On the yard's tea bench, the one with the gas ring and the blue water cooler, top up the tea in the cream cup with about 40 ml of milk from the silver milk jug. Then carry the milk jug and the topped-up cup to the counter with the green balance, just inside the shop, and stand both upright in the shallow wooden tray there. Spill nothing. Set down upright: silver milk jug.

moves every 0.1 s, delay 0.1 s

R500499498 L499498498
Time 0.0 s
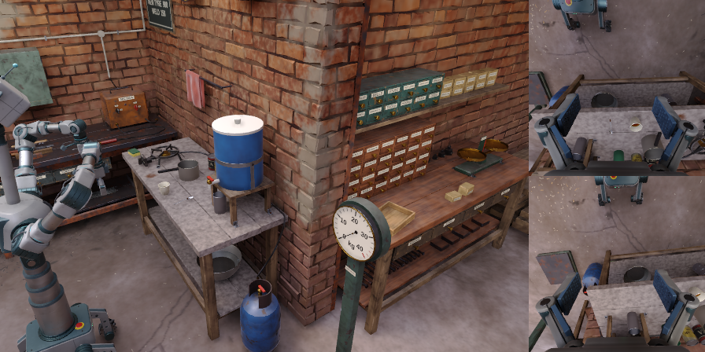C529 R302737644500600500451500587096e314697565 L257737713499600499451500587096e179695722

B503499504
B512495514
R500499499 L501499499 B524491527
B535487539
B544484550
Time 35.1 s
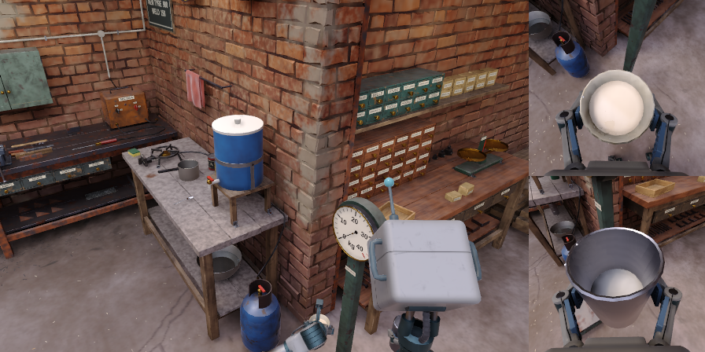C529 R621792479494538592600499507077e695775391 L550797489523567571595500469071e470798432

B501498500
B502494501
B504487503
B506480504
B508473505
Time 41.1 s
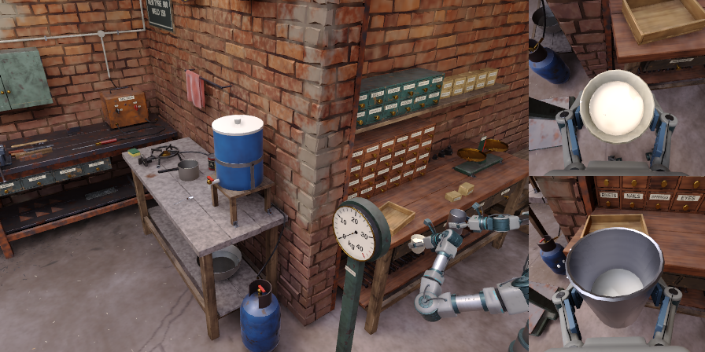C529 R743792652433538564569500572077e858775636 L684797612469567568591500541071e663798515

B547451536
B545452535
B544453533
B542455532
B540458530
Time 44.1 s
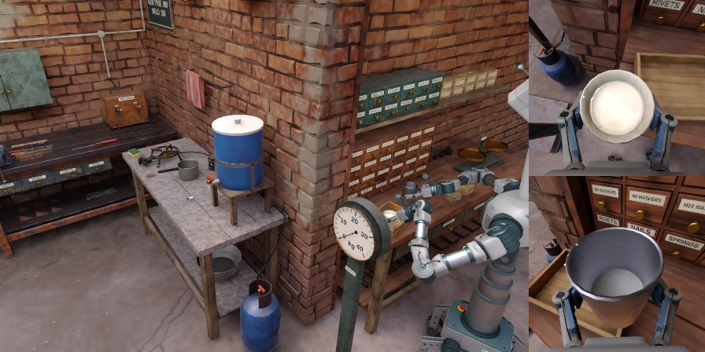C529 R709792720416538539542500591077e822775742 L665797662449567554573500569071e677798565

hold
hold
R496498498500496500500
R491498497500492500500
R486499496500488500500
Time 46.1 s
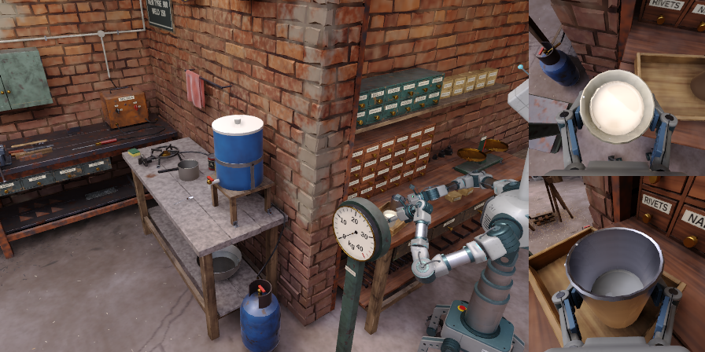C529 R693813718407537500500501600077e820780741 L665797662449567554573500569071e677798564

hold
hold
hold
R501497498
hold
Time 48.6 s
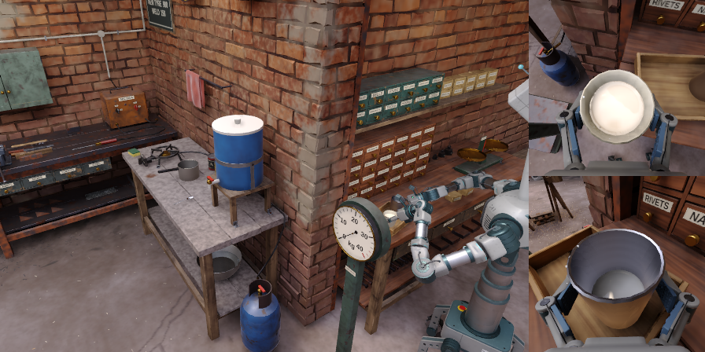C529 R693814717407537500500501600096e820781740 L666796662449567554573500569071e677798564

R501499499
R502498499 L501498499
R506496499 L502498504500502500500
R512494499 L504499511500504500500
R522491499 L507500521500507500500
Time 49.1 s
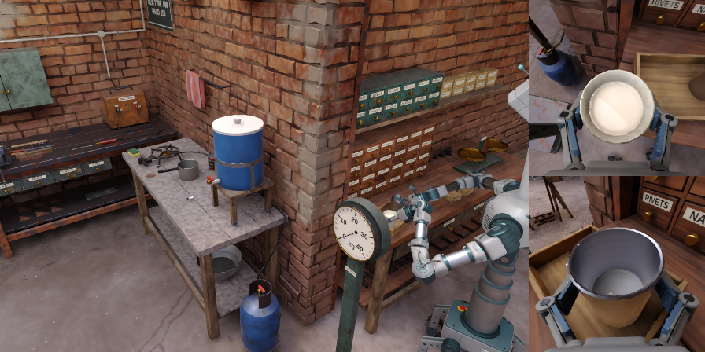C529 R694814717407537500500501600096e821781741 L666797663449567555574500568071e677798565

R529488499 L510500531500511500500
R534484501 L512501538500513500500
R534482504 L513502542501515500500
R531477510 L514502544501516500500e504500529
R528473517 L514503544500516500500e506500530
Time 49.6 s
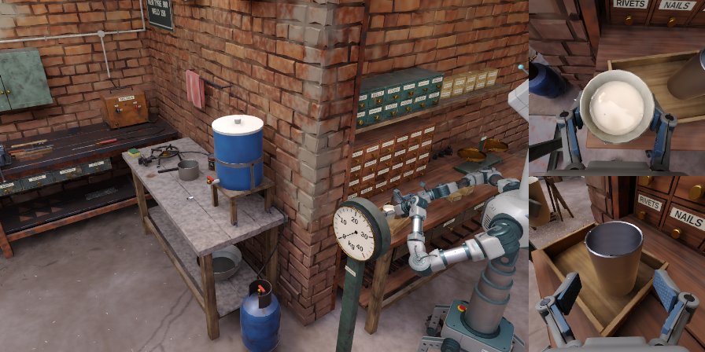C529 R709807718407537500501501600096e836774741 L671799681462567563586500552071e677797576

R523472520 L512508539501514500500
R519472520500500501500 L510515531501511500500
R513479515 L506524518501507500500
R508485509 L503529507
R504492503 L501529500500501500500
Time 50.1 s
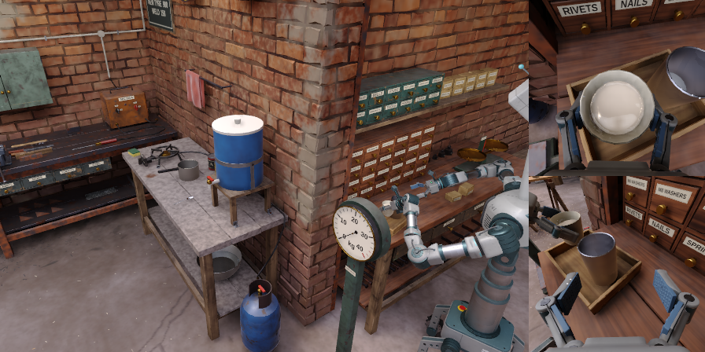C529 R721795729407537500501501600096e851762739 L676806700477567570595500531071e681799587

R501496500 L500524497
L500518497
L500512498
L501506499
hold
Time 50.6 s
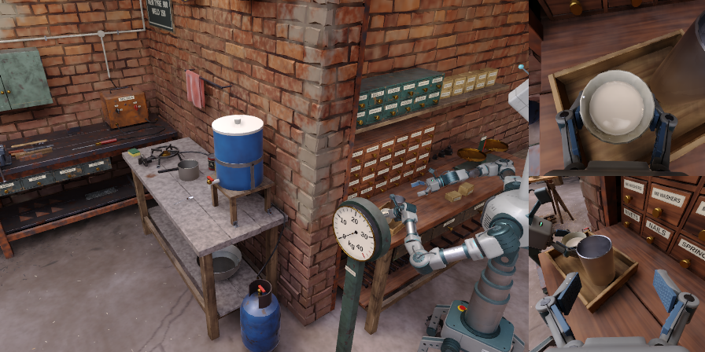C529 R722793730407537500500501600096e852761738 L676819700478567571595500530071e683804585

hold
L500497498
hold
hold
hold
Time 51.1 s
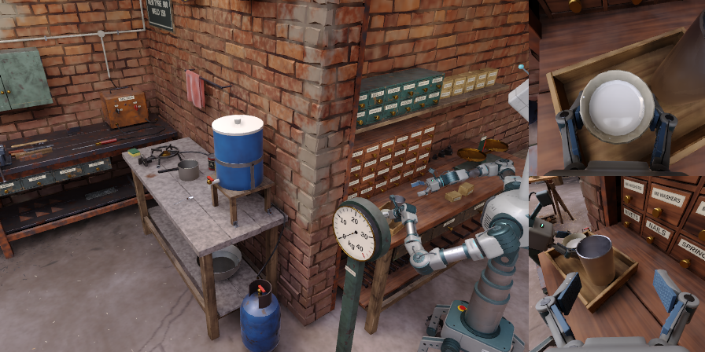C529 R722793730407537500500501600096e852761738 L676820700478567571595500530071e683804585

L499498498
hold
hold
hold
hold
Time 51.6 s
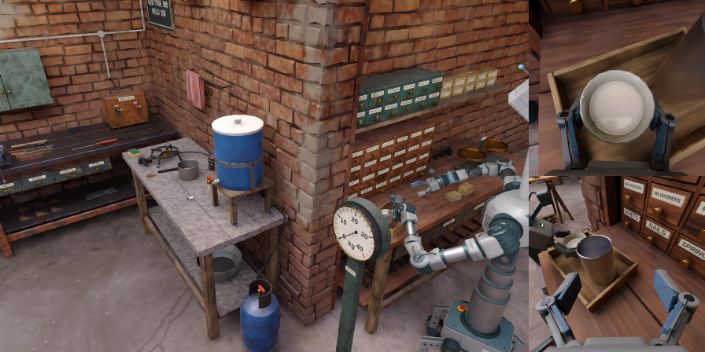C529 R722793730407537500500501600096e852761738 L676820700478567571595500530071e683804584

L501499499
L501501499
L501502498
L501501498
L500501498
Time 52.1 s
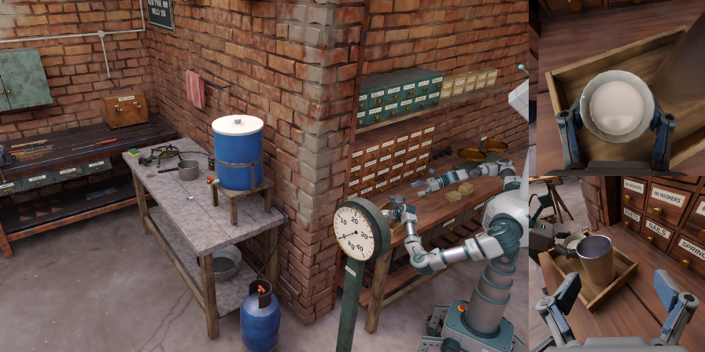C529 R722793730407537500500501600096e852761738 L676821700478567571595500530071e683804584

L500501499
L500502499
L500498499
hold
hold
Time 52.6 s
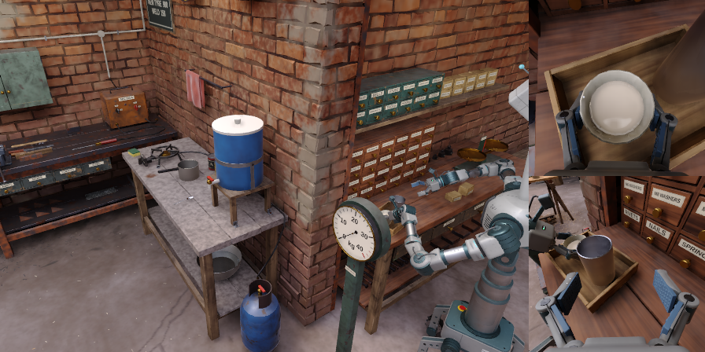C529 R722793730407537500500501600096e852761738 L676822700478567571595500530071e683805584

L501498498
hold
hold
L500498499500500500515
hold
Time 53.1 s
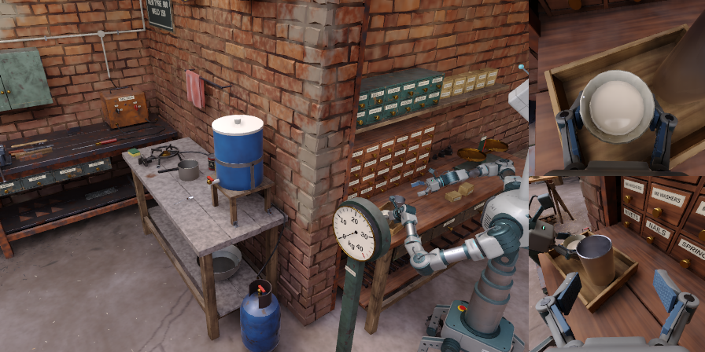C529 R722793730407537500500501600096e852761738 L676822700478567571595500530071e683805584

hold
hold
hold
hold
L501496496
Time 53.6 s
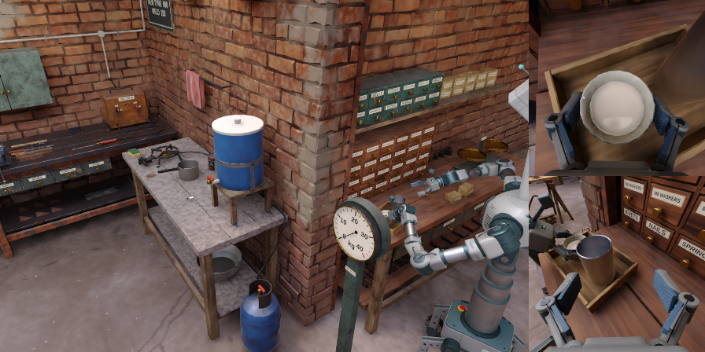C529 R722793730407537500500501600096e852761738 L676821700478567571595500530086e683804584

L503492492
L505485486
L507477479
L508471474
L509468471
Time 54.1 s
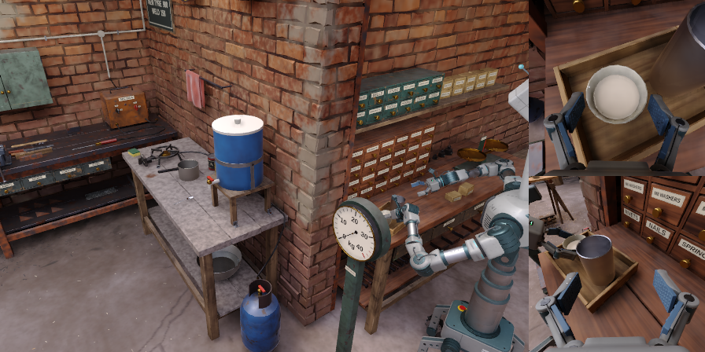C529 R722793730407537500500501600096e852761738 L678816695477567571595500530086e681803580

L509468471500500500507
L509468472
L508471475500500499508
L506478481e496494493
L503486489
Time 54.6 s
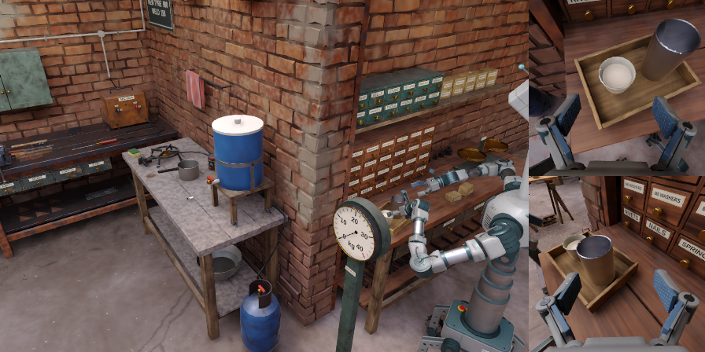C529 R722793730407537500500501600096e852761738 L683800680477567571595500530095e677797571

hold
L500497498
hold
hold
hold
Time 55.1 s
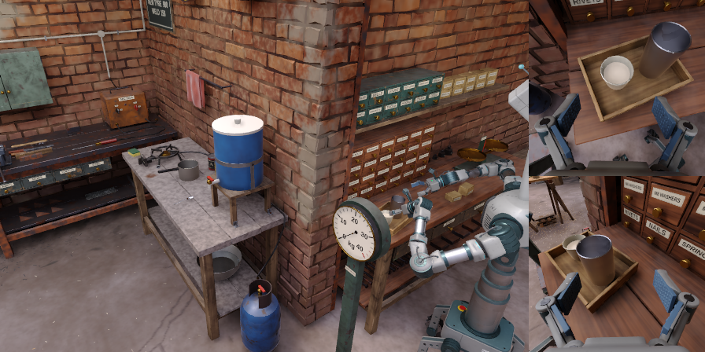C529 R722793730407537500500501600096e852761738 L683796678478567571595499530095e676796571

hold
hold
hold
hold
hold
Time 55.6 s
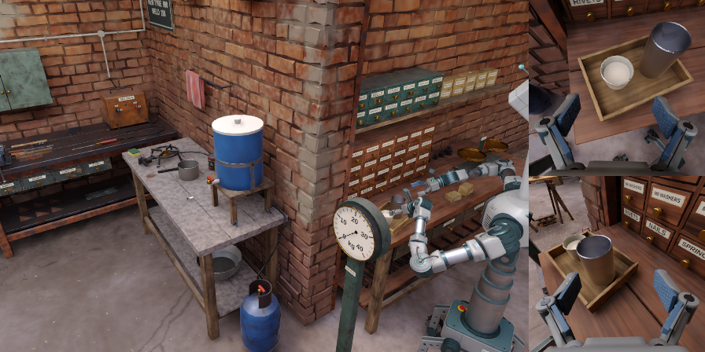C529 R722793730407537500500501600096e852761738 L683796678478567571595500530095e676796571

hold
hold
hold
hold
hold
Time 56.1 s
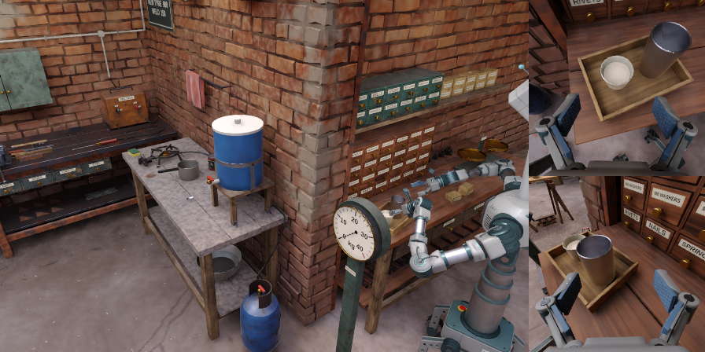C529 R722793730407537500500501600096e852761738 L683796678478567571595500530095e676796571

hold
hold
hold
hold
hold
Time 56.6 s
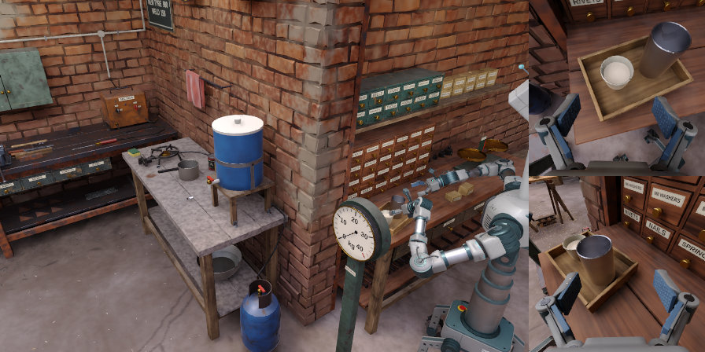C529 R722793730407537500500501600096e852761738 L683796678478567571595500530095e676796571

done
